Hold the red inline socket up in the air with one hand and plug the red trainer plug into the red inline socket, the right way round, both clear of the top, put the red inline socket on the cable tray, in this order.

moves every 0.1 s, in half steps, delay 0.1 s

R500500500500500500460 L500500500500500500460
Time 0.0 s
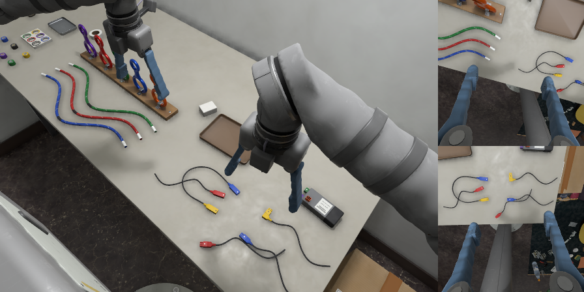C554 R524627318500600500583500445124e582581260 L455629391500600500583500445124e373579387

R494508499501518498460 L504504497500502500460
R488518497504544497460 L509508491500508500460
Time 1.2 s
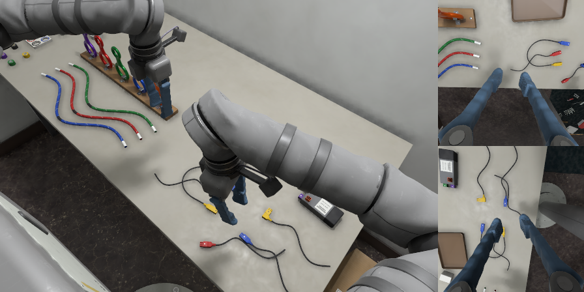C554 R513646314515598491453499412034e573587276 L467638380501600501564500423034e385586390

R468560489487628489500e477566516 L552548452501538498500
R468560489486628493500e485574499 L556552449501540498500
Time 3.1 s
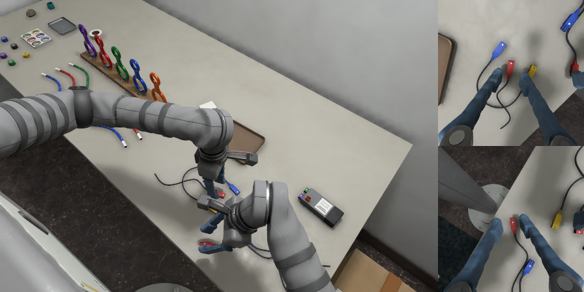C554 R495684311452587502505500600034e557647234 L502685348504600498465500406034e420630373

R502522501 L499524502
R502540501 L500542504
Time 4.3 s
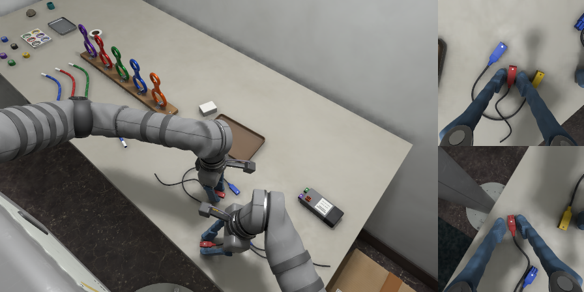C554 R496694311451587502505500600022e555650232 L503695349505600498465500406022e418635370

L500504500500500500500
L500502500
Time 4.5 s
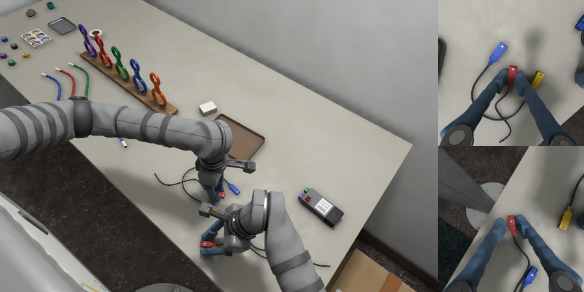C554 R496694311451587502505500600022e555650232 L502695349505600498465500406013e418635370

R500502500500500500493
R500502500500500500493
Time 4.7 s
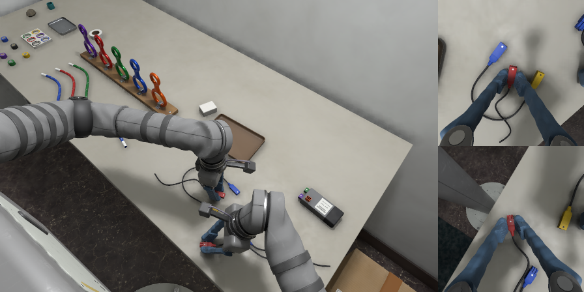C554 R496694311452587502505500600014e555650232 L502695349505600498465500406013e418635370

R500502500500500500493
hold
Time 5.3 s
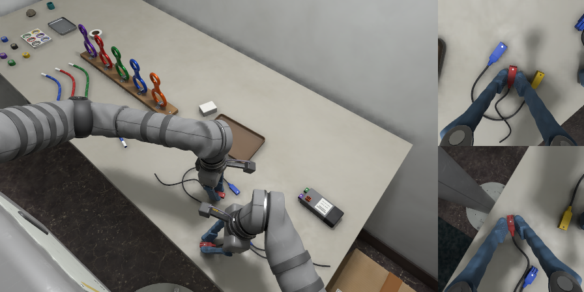C554 R496693311452587502505500600013e555649232 L503695349505600498465500406013e419635370

R546394496500514500500 L551470500500510500500
R572392499499520502500 L574474493500514500500
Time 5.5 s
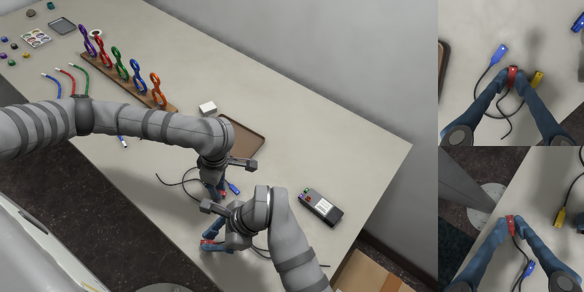C554 R497687311452588503506500600013e558647232 L504692349505600498463500407013e420633371

R589400505499522502500 L588476487500514500500e585486475
R605418517499524502500 L594472476500512500500e591484468
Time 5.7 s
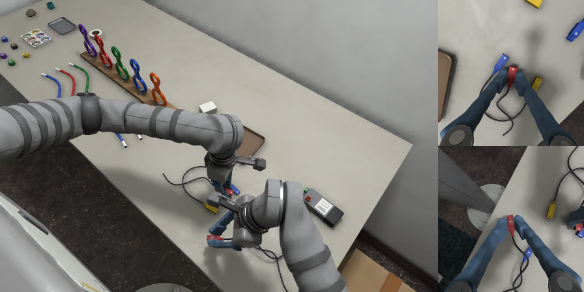C554 R503677311452588506512499599013e562643231 L510690349505600498460500408013e426631370

R616434531500524500500 L589462467
R619450548500524500500e531462510 L569440467501504498500
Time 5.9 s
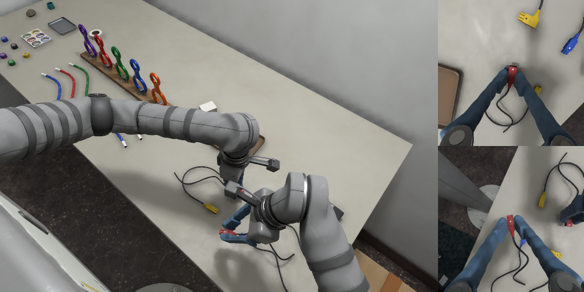C554 R511669312452587509518500598013e565639230 L518688347504600497456499410013e434630367

R616460563500524500500e523468526 L548418474
R608472581500524500500e516474545 L528400483
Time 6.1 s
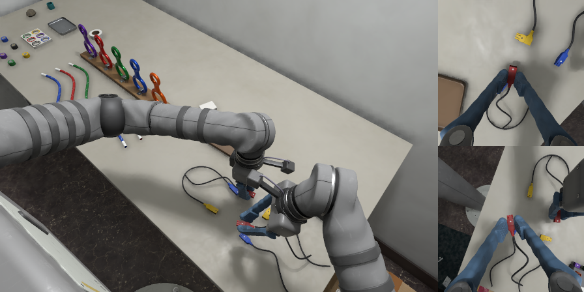C554 R521665315453587512525500597013e568636230 L525684344504600497455500411013e441627365

R595480592501524498500e511478561 L516396490
R568488590501524498500 L508408493
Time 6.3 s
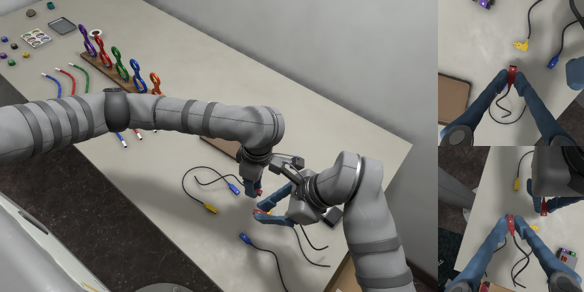C554 R529662320453587515530500595013e570633233 L527678343505600498455500411013e445623366

R538494578501524498500 L502428496
R516498550 L500456500
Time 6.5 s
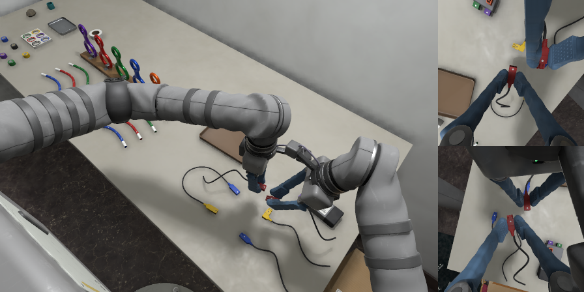C554 R538661329454587518538501592013e570632239 L529667342505600498455501411013e447617368

R505502527501510498500
R500502509 L500494500
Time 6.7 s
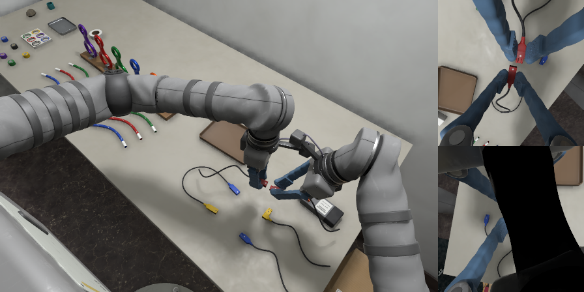C554 R540660335456587521544501590013e570632242 L529663342505600498455500411013e448613369

hold
hold
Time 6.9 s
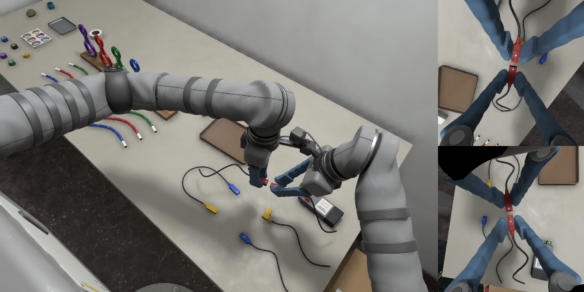C554 R540660336457587522545500589013e569632243 L529662342505600498455500411013e448613370

hold
hold
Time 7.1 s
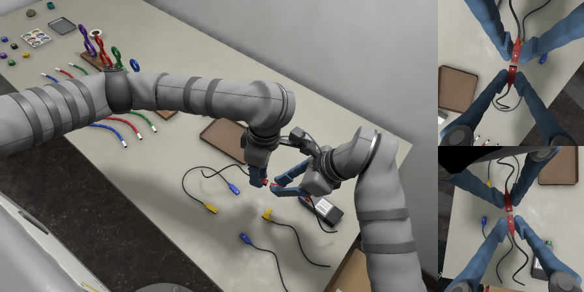C554 R540660336457587522545500589013e569632243 L529662342505600498455500411013e448613370

hold
hold
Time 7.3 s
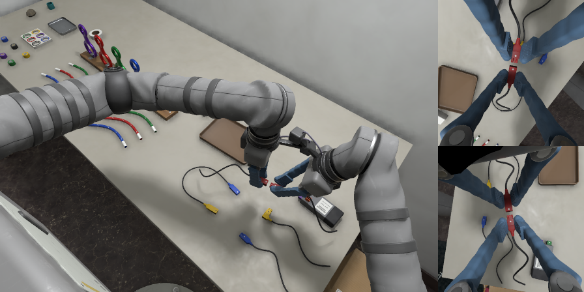C554 R540661336457587522545500589013e569632243 L529662342505600498455500411013e448613370

hold
hold
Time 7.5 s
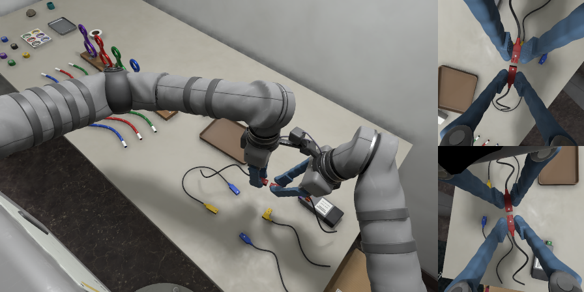C554 R540661336457587522545500589013e569632243 L529662342505600498455500411013e448613370

R496498503
R494498504498500499500
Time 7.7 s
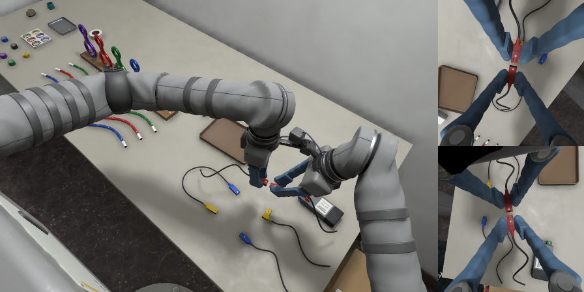C554 R540661336457587522545500589013e569632243 L529662342505600498455500411013e448613370

R488498506
R486500506
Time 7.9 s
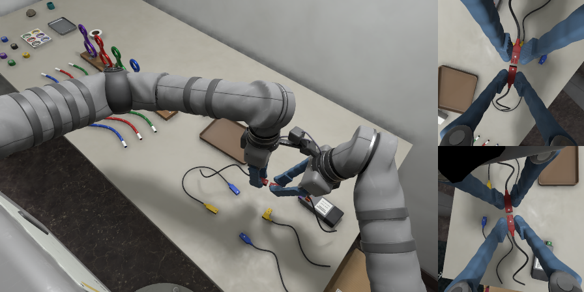C554 R539660336457587522545500589013e569632243 L529662342505600498455500411013e448613370

R485502508499500502500
R482504509501500503500 L500500500499500497500
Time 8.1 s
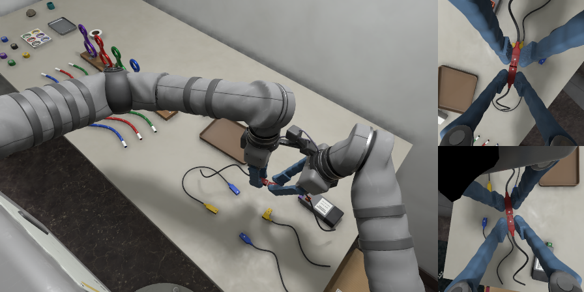C554 R538660337457588521545501589013e569632244 L529662342505600498455500411013e448613370

R481506511502500505500 L500500500497500496500
R480506510 L502500496496500494500
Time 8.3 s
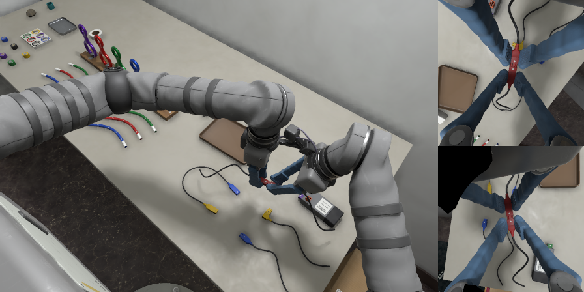C554 R537660337457588521546501589013e569632245 L529662342505600498455500411013e448613370

R478506509502500505500 L504498495
R479506507502500505500 L505498494498500495500
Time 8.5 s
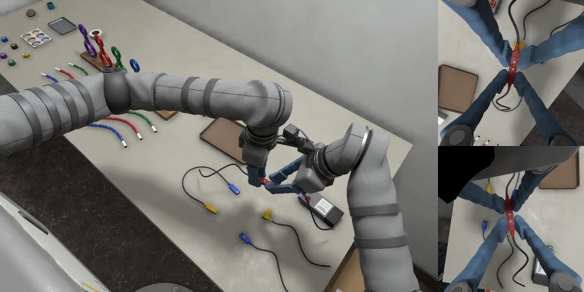C554 R537661338456587522546501589013e568633245 L528662342505600497455500411013e447614370

R479506507 L508496493
R479504507502498505500
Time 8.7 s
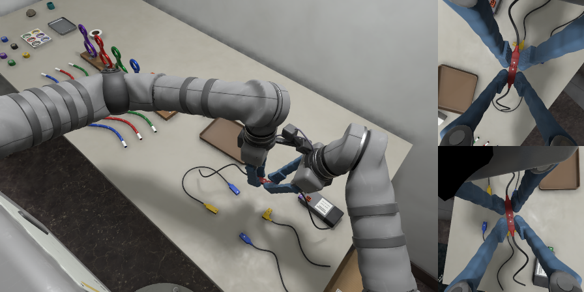C554 R536661338456587522546501589013e568634245 L528663343506600497455500411013e446614370

L509494491497500496500
hold
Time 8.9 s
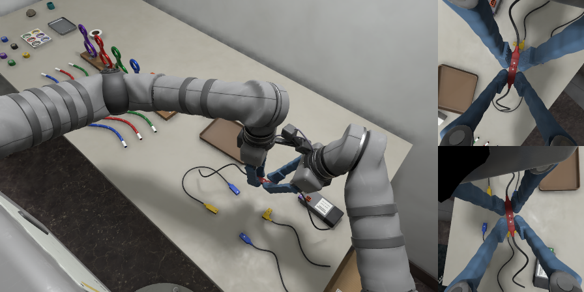C554 R535661339455586523546501589013e567634246 L527663343506600497455500411013e446614370

hold
hold
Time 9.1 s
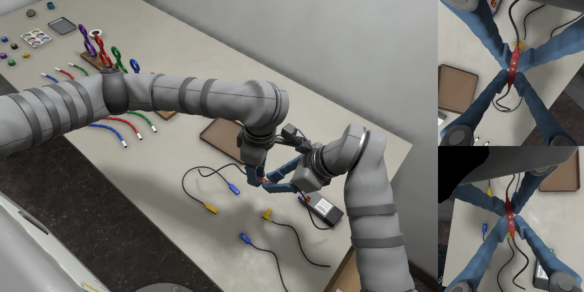C554 R535661339455586523546501589013e567634246 L527663343507600497455500411013e446614371

R496498498499498497510 L511494492500500500500
R508494493498498495506 L511492492501500503500
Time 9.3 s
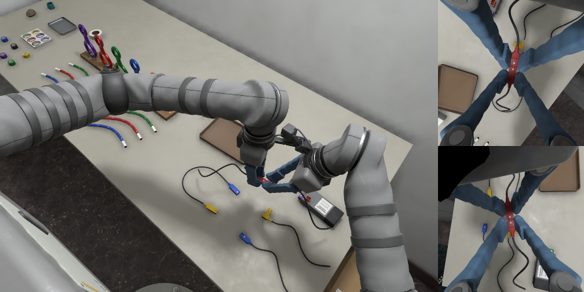C554 R535661339455586523546501589013e567634246 L527663343507600497455500411013e446614371

R508494493 L510494494503500504500
R504498495499500497500
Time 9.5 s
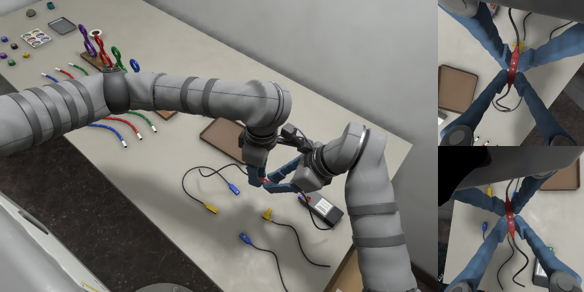C554 R536660338456587522546501589013e568633246 L528662342506600497455500411013e447614370

R504506495497500496500 L501500498
R507510495495500491500
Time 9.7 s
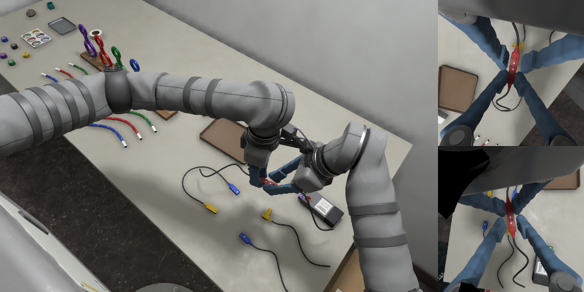C554 R536660338457588522546501589019e568633246 L529662342505600498455500411013e448613370

R506510496
hold
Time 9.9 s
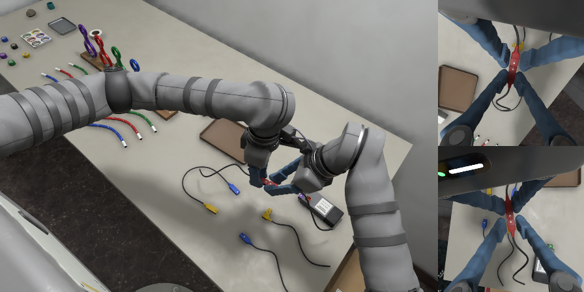C554 R537661337458589521546501589019e569632246 L529662342505600498455500411013e448613370

hold
hold
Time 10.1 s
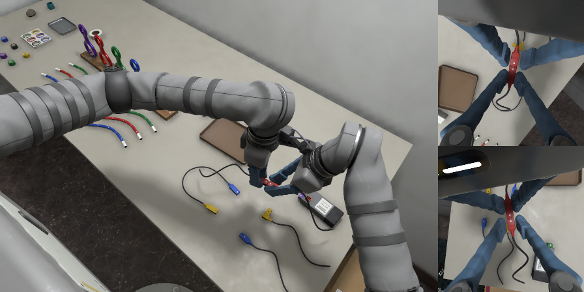C554 R537662337460590520546501589019e569632246 L529662342505600498455500411013e448613370

R500500500500498500481
hold
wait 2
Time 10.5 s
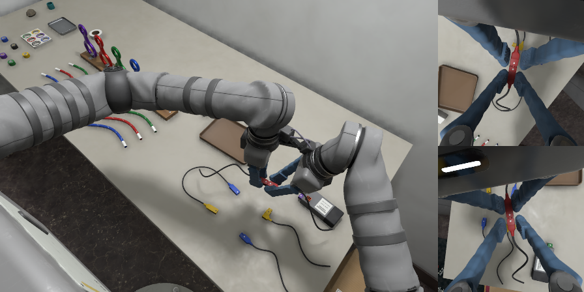C554 R537662337460590520545501589019e569631246 L529662342505600498455500411013e448613370

hold
hold
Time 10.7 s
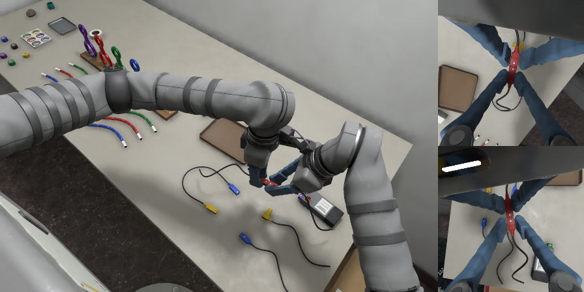C554 R537662337460590520545501589014e569631246 L529662342505600498455500411013e448613370

hold
hold
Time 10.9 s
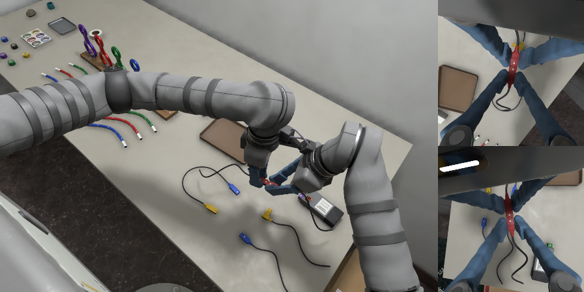C554 R537662337460590520545501589013e569631246 L529662342505600498455500411013e448613370

hold
R497500501
R495500502
R491500505 L500500500498500499500
R487500505
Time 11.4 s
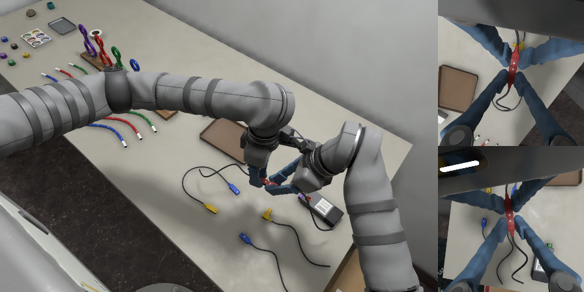C554 R537662337460590520545501589013e569631246 L529662342505600498455500411013e448613370

R483500507501500503500
R481502507 L504500495
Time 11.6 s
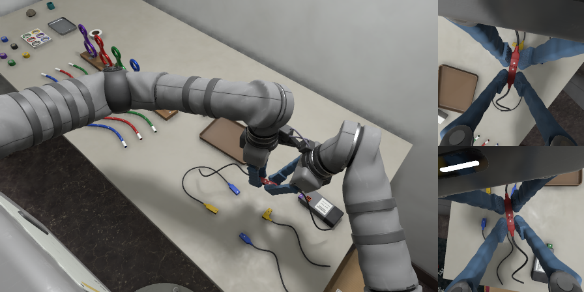C554 R536662338460590519545501589013e569631247 L528662342505600498455500411013e447613370

R480502506 L505500494499500497500
R479500507 L508500493
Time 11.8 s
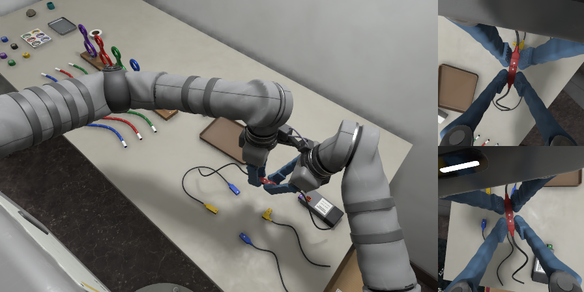C554 R536662338460590520546501589013e569632247 L528662342505600498455500411013e447613370

R477500507
R477500507
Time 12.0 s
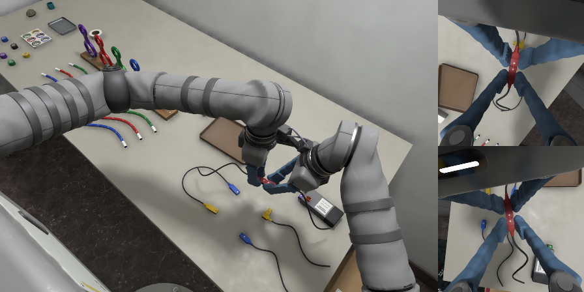C554 R536662338460590520546501589013e569632247 L528662343505600498455500411013e447613370

R480500506
hold
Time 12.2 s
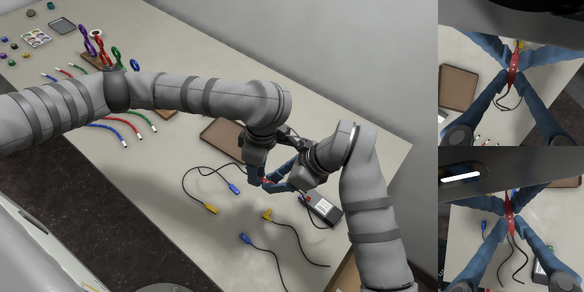C554 R535662339460590520546501589013e568632247 L528662343505600498455501411013e447613370

hold
R491498500 L509498491498500499500
R498498495
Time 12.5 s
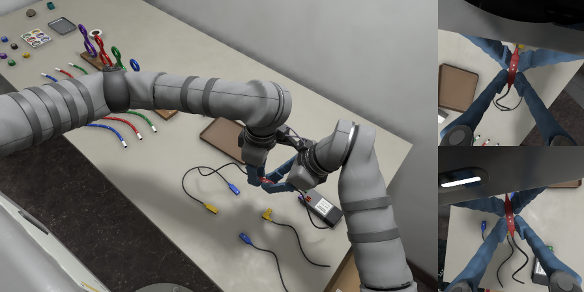C554 R535662339460590520546500589013e568632248 L528662343505600498455501411013e447613370

R506498492500498500500
R511498492 L507500495500500500500
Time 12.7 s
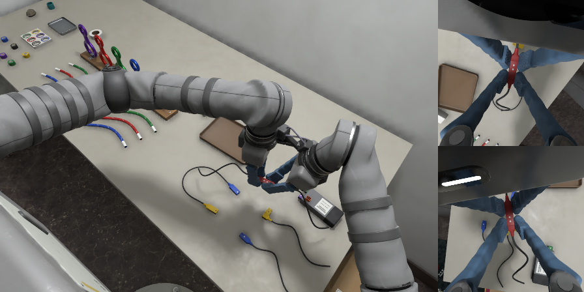C554 R535662339460589520546501589013e568632247 L528662342505600498455500411013e447613370

R510498494
L503500499
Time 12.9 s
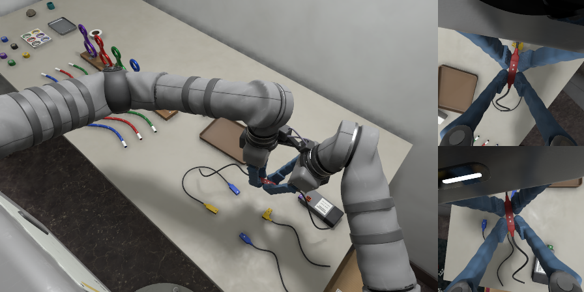C554 R536662338460590520545501589013e569632247 L528662342505600497455500411013e448613370

hold
hold
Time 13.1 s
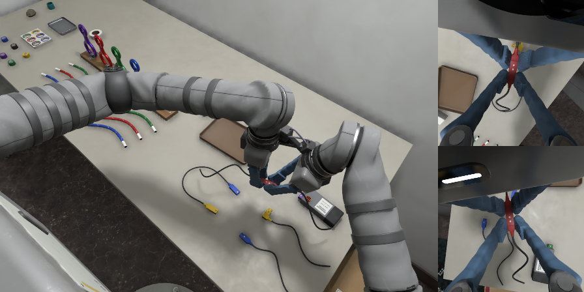C554 R536662338460589520545501589013e569631246 L529662341505600498455500411013e448613370

R500500500500500500527
R497500501
hold
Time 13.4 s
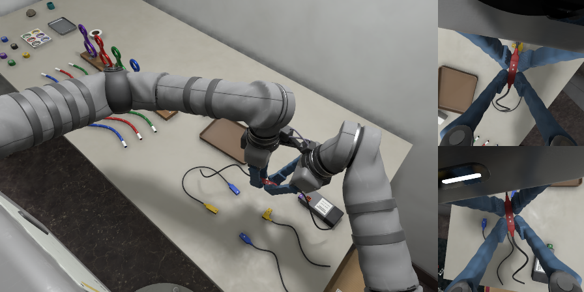C554 R536662338460589520545501589013e569631246 L529662341505600498455500411013e448613370

R500498500
R512482494
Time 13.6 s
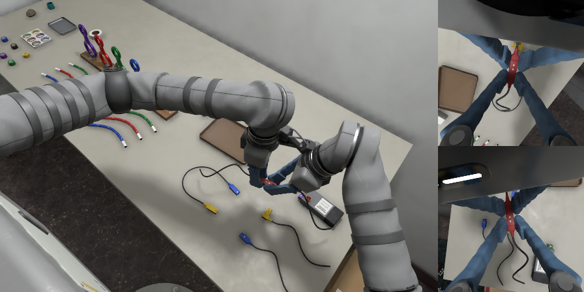C554 R536662338460589520545501589022e569631246 L529662342505600498455500411013e448613370

R529464485 L498500504
R556446471e527466480 L494500522
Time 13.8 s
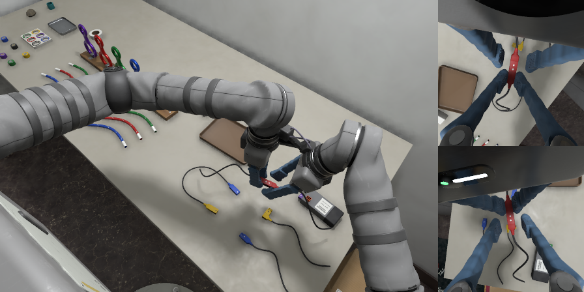C554 R537660337460589520545501589040e569631246 L529662342505600498455500411013e448613370

R577440459 L488500548
R584448458 L481502582e464510520
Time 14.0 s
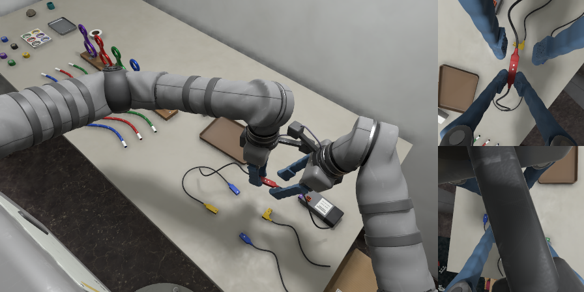C554 R542656335460590520545500589040e572628245 L528662343505600498455500411013e447613370

R575462460 L474506610
R550478475 L468512627
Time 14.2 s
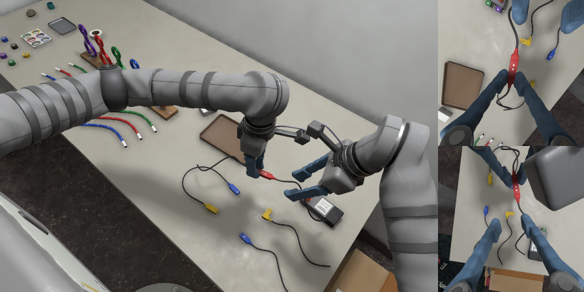C554 R549651331460589520545500589040e575625241 L527662351505600498455500411013e445613372

L467516633
L467524633
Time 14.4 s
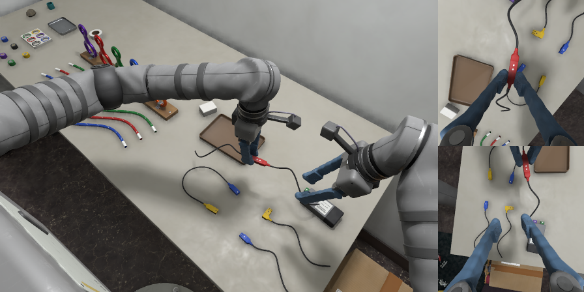C554 R553649329460589520545500589040e576622238 L524663361505600497455500411013e441614374

R501500498498500499500 L467532633501500498500
L468546627e465526503
